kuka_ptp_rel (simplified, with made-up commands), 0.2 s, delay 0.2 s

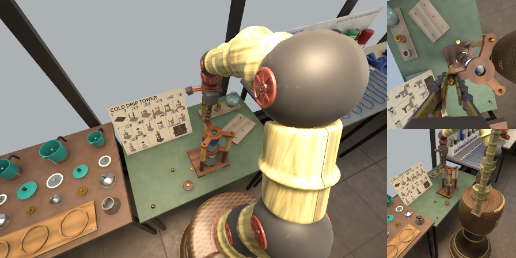R joints 12 -5 29 103 0 53 91, 490 -95 329, 0 0 -100, -97 23 0, 18. Torso joints 241. Base. Head -23 55. Camera 40 163 962, 53 -22 -82, -39 -92 0

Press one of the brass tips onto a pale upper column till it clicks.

PTP_REL {A1 -0.05, A2 -0.28, A3 0.07, A4 0.25, A5 -0.01, A6 -0.28, A7 0.81}
GRIP(0.0)
